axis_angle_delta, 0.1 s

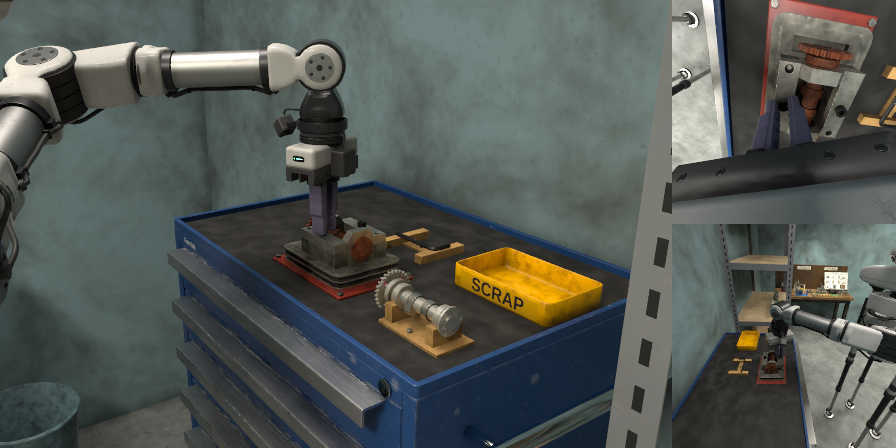R 729 -96 1042, 0 -1 -100, 100 -1 0, 12. Base. Camera -35 -618 1357, 79 52 -32, 55 -84 -1

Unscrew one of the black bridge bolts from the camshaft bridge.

position: -0.1 0.2 0.0; rotation: 0.01 0.01 1.00 30.0; gripper: 0.0
base: 0.0 0.0 0.0
